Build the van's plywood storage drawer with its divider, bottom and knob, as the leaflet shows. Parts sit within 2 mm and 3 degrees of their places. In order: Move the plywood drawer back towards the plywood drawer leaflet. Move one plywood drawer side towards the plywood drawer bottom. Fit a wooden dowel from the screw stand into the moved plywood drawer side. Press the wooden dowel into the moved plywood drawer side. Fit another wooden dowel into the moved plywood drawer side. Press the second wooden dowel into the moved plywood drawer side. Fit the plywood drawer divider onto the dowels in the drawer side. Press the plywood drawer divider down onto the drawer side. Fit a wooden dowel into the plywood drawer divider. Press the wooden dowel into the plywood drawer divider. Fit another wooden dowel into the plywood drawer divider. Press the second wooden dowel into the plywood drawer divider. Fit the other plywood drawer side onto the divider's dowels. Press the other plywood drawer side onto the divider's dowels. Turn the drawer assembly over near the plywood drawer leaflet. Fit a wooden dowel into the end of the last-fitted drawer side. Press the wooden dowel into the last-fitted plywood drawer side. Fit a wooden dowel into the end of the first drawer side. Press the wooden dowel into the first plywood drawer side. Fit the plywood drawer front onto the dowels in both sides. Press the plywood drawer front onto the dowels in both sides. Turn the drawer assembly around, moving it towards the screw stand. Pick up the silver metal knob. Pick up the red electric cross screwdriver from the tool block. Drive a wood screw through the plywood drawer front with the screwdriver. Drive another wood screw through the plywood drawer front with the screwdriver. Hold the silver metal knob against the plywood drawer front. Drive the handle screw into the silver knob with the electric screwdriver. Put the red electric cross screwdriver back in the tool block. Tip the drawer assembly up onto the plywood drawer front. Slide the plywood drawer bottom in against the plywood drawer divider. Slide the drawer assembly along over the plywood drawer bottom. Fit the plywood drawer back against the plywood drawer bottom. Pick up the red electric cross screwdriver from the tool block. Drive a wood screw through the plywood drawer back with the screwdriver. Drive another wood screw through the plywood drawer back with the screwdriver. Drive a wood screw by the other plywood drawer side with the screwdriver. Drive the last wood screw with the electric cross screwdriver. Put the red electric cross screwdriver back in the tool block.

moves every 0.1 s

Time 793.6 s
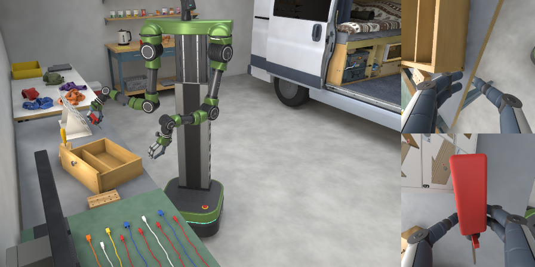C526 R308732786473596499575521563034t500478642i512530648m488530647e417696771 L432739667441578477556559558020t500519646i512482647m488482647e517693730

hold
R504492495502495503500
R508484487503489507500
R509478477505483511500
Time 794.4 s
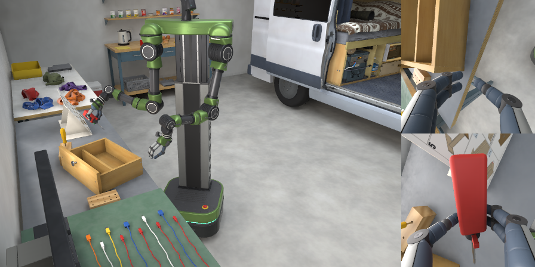C526 R310724775457590497550526582034t500478642i512530648m488530647e425696768 L432739667441578477556559558020t500519646i512482647m488482647e517693730

R494483460505480518500
R493483457505481519500
R493483456504481519500
R492483454504481520500
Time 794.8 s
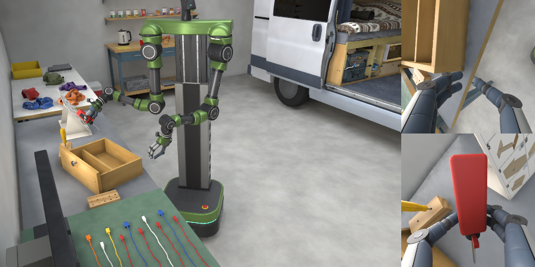C526 R306717758438578489519529594034t500478642i512530648m488530647e428696768 L432739667441578477556559558020t500519646i512482647m488482647e517693730

R492484452503482520500
R492485450503483521500
R492485449503484522500
R492485448502485523500
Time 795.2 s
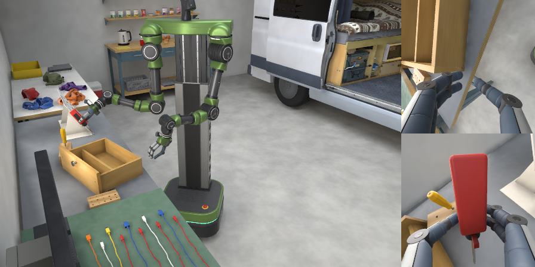C526 R302712740424561477492526596034t500478641i512530648m488530647e429696768 L432739667441578477556559558020t500519646i512482647m488482647e517693730

R492486447502485524500
R491487446502486524500
R490489445501487524500
R489492443501488525500
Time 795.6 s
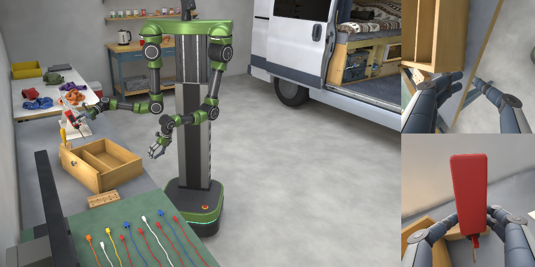C526 R299708720414538465469518593034t500478641i512530648m488530647e426696768 L432739667441578477556559558020t500519646i512482647m488482647e517693730

R488495443501489525500
R485500445501491524500
R482504450500493522500t500539474i500461484
R482507461500495517500
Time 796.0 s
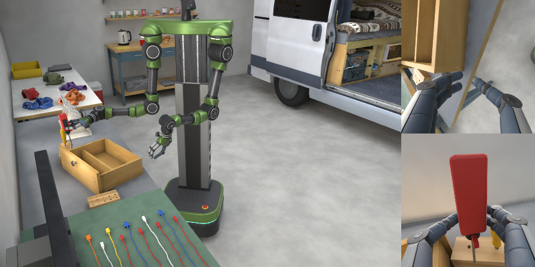C526 R293707700412513455455506589034t500479641i512530648m488530647e417696765 L432739667441578477556559558020t500519646i512482647m488482647e517693730

R485507473500496512500
R490503485500498507500
R495500493
hold
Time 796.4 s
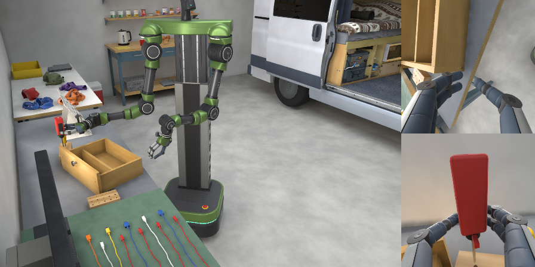C526 R289709692412503452452501588034t500479641i512530648m488530647e410694762 L432739667442578477556559558020t500519646i512482647m488482647e517693730

R501498500
hold
hold
R502504501501500499500
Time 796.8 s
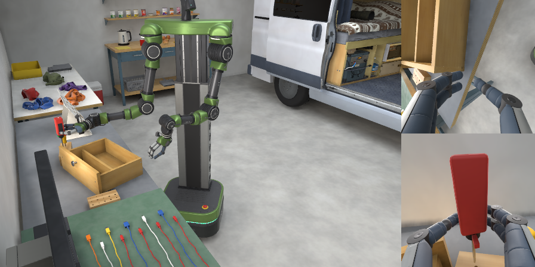C526 R288709692412503452452501588034t500479641i512530648m488530647e410694762 L432739667441578477556559558020t500519646i512482647m488482647e517693730

R502509501502501499500
R502512501502501499500
R502513501
R502519501
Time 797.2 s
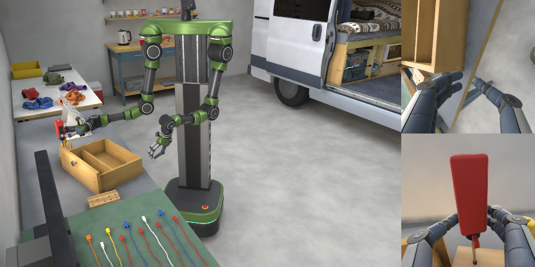C526 R289714692412505453453500588034t500479641i512530648m488530647e410694762 L432739667441578477556559558020t500519646i512482647m488482647e517693730

R502526501
R502531501
R501529501
R501523501
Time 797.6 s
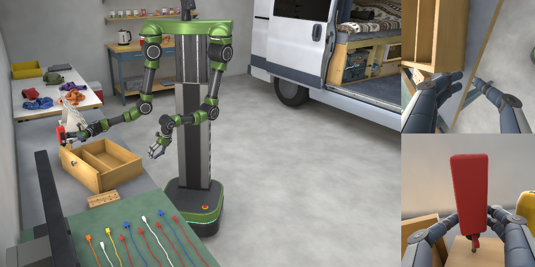C526 R289725692412505453453500588034t500479641i512530648m488530647e407694761 L432739667441578477556559558020t500519646i512482647m488482647e517693730

R501515501
R501507501
hold
hold
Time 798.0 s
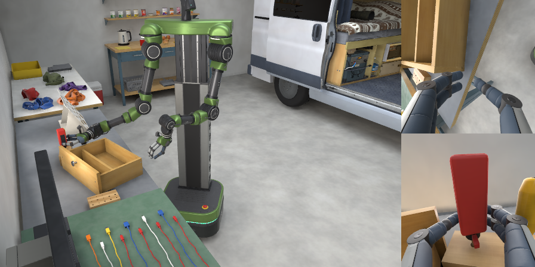C526 R289728692412505453453500588034t500479641i512530648m488530647e406693761 L432739667441578477556559558020t500519646i512482647m488482647e517693730

hold
Rt500531483i500470490m500469490 Lt500504500i500496500m500496500
Rt500512496i500489498m500489498 Lt500512500i500488500m500488500
Rt500499500i500501500m500501500 Lt500520500i500480500m500480500
Rt500498500i500502500m500502500 Lt500521500i500479500m500478500
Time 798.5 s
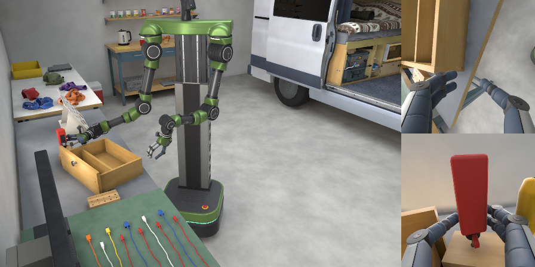C526 R289728692412505453453500588038t500477641i512532648m488532648e406693761 L432739667441578477556559558048t500533646i512468647m488469647e517693730

R502499501t500497500i500502500m500502500
Rt500497500i500503500m500503500
Rt500484503i500511499m500510499
Rt500481504i500511499m500511499 Lm500499500
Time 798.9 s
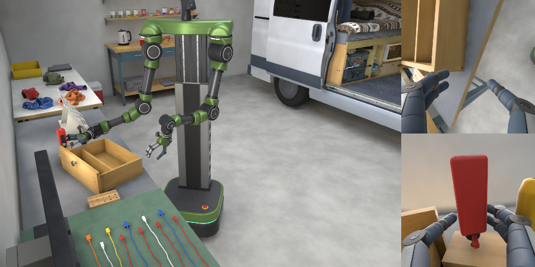C526 R289728692412505453453499588054t500467643i512539648m488538648e406693761 L432739667441578477556559558069t500544646i512458647m488457647e517693730

hold
Rt500492501i500503499m500504499
hold
hold
Rt500499500 L503499501
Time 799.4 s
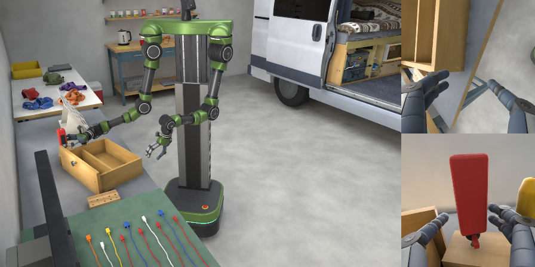C526 R289728692412505453453499588071t500456645i512544647m488544646e406693761 L432739667441578477556559558069t500544646i512458647m488457647e517693730

L510499505
L518499510
L526500514
R502497501 L529499516
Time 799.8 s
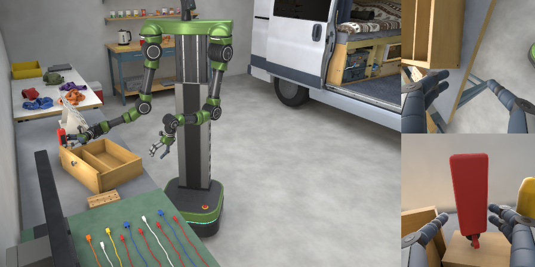C526 R289728692412505453453499588072t500455645i512544647m488544646e406693761 L438739670441578477556559558069t500544646i512458647m488457647e521694733

R508493504 L527499515
R514489508 L522499513
R520485512 L514500508
R522483513
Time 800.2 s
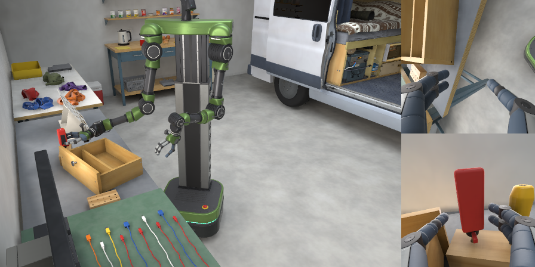C526 R293725694412505453453499588072t500455645i512544647m488544646e411695763 L445739674441578477556559558069t500544646i512458647m488457647e527695739

R524482514
R524482514
R526479515
R528477515
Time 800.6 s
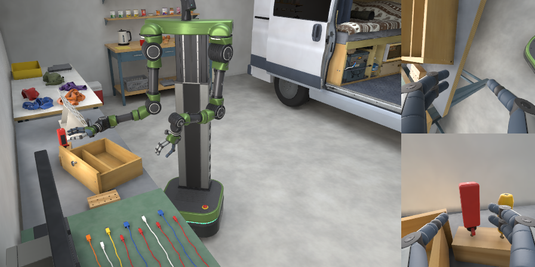C526 R302718700412505453453499588072t500455645i512544647m488544646e422696766 L445739674441578477556559558069t500544646i512458647m488457647e528695739

R533472517
R537468519
R538466521
R537467520
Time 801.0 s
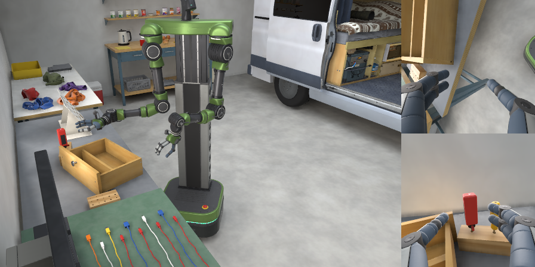C526 R314708706412505453453499588072t500455645i512544647m488544646e436695771 L445739674441578477556559558069t500544646i512458647m488457647e528695739

R529473516
R521480511
R512489507
hold
